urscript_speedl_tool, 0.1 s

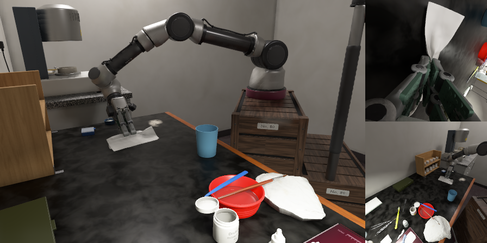R -221 345 923, 41 67 -62, 36 -74 -56, 2. Camera 376, -1 31 95, 100 3 0

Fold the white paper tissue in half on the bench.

speedl(in_tool([0.000, 0.000, 0.000, 0.00, 0.00, 0.00]), a=5)
rq_move(209)
